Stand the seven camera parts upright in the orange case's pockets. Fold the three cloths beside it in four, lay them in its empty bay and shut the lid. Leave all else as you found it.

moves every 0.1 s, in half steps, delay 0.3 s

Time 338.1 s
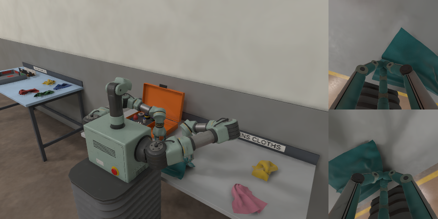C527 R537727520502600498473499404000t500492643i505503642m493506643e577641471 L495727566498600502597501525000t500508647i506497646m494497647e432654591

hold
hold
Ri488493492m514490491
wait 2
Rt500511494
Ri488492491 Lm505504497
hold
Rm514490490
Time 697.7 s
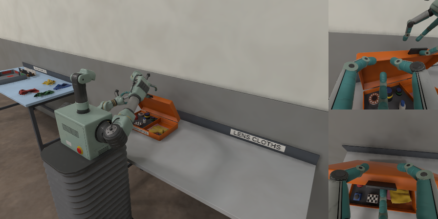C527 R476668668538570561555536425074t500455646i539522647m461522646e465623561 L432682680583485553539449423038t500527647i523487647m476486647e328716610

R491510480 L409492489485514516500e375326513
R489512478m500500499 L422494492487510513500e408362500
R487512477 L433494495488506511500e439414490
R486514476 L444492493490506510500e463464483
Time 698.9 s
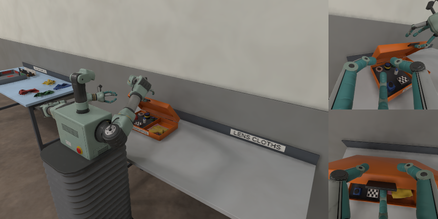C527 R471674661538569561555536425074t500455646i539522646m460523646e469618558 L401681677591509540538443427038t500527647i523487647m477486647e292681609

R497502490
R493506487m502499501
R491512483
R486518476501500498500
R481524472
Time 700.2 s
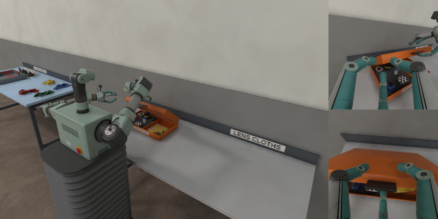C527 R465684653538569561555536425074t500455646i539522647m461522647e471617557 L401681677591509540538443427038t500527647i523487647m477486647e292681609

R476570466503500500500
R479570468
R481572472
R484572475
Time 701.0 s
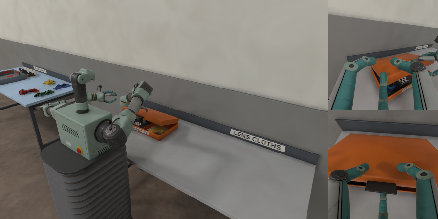C527 R457707643539568562555537425074t500455646i539522647m460522646e470627561 L401681677591509540538443427038t500527647i523487647m477486647e292681609

R496560489m503499500e507564513
R499554492
R499546494
R498538496
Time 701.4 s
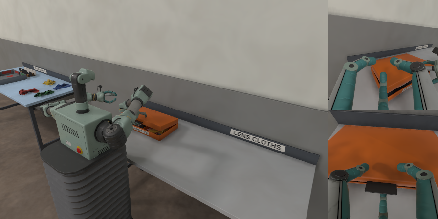C527 R456716641539567562555537425074t500455646i539522647m460523647e470633563 L401681677591509540538443427038t500527647i523487647m477486647e292681609

R498528496
R500520497m503498500
hold
Rm501499500
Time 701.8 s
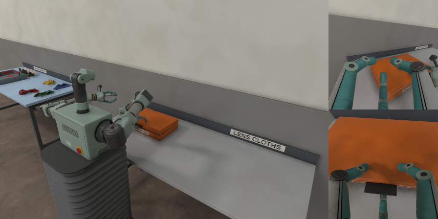C527 R456725641540567562555537425074t500455646i539522647m461523647e471642564 L401681677591509540538443427038t500527647i523487647m477486647e292681609

Rm499501500
Rm498501500
hold
hold
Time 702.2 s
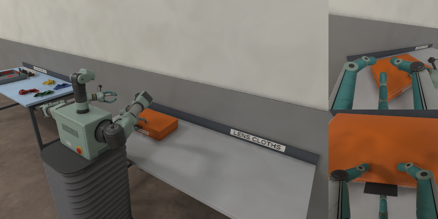C527 R455727641540567562555537425073t500455646i539522646m462522647e470643565 L401681677591509540538443427038t500527647i523487647m477486647e292681609

R498496493i499501500 L498496496t500508500i507496500m493496500
R496494492 Lt500516500i514492500m486492500
R493492487i499502500 L495496493t500524500i520488500m480488500
R490492484503500500500 L492496491t500526500i523486500m477487500
R485492478 L488496490t500526500i525486500m475486500
R480492471i500499500 L485496490t500525499i525486499m475486499
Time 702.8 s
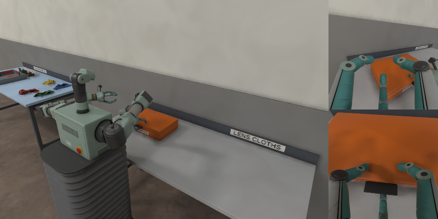C527 R455727640540567562555537425074t500455646i539523646m461522647e470642565 L400681677591509540538443427065t500542647i535480647m465480647e292681608

R475492464500500500500 L483496489t500522500i520488500m480488500
R470488458t500496500i504501500m496502500 L482496488t500513500i514492499m486492499
R467480451t500487500i511506500m489506500 L479496488
R466468447t500479500i518510500m482510500 L479496488t500505499
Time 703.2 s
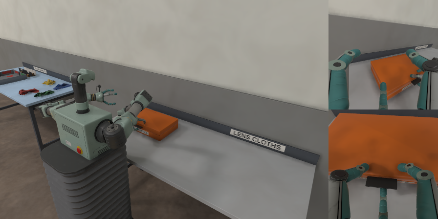C527 R452726637540567563555537426074t500455646i539523646m461522647e469641565 L398681676591509540538443427132t500574647i564463647m436463647e291681607

R468456444t500476500i522513500m477513500 L477496487t500503500
R471444443t500476500i520512500m480512500 L477496487t500502500
R477434446t500483500i516509499m484509499 L477496487
R483428448t500492500 L477496487
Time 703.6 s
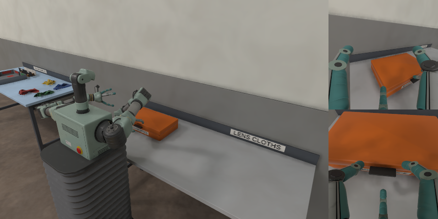C527 R447723629540567563556537426112t500435647i555532647m445532647e468635564 L395681675591509540538443427142t500583646i571459647m429459647e289682604

R489424453t500497500i504502500 L477496487
R492426455e500434474 L479496488
R496432461e500440474 L480498489
R498440468 L482496491
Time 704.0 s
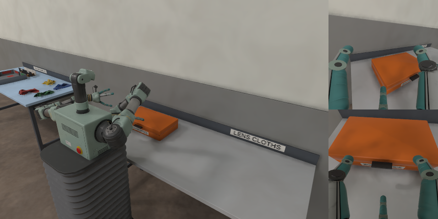C527 R444712621539567563555537426142t500419647i571541646m429541646e467625561 L392681673591509540538443427142t500582647i571459647m429459647e287684601

R499450476 L485498490
R501462483 L488496490
R502472488 L491496493
L492496494
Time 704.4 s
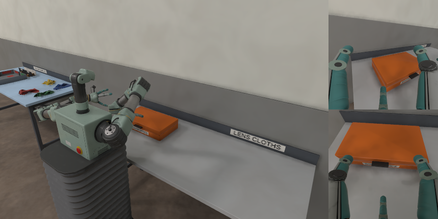C527 R443703616540567563556537426142t500418647i571541647m429541646e468616557 L389681672591509540538443427142t500582647i571459647m429459647e285685599

R501488496
R500494497
hold
hold
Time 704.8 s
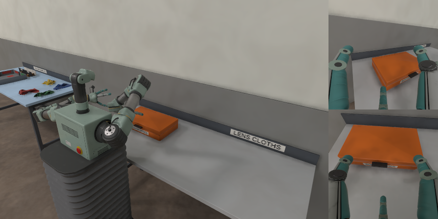C527 R443700615540567563555537426142t500418647i571541647m429541646e468614556 L387681672591509540538443427142t500582647i571459647m429459647e285686598

L501496496
hold
hold
hold
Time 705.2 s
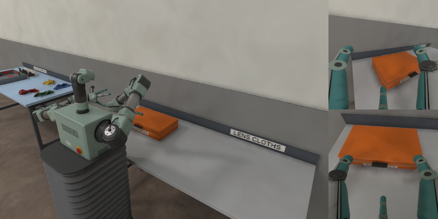C527 R443699615540567563555537425142t500418647i571541647m429541646e468614556 L387681672591509540538443427142t500582647i571459647m429459647e285686598

hold
hold
hold
hold
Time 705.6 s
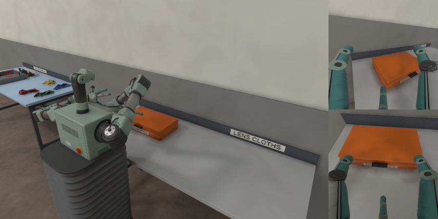C527 R443699615540567563555537425142t500418647i571541647m429541646e468614556 L387681672591509540538443427142t500582647i571459647m429459647e285686598

done
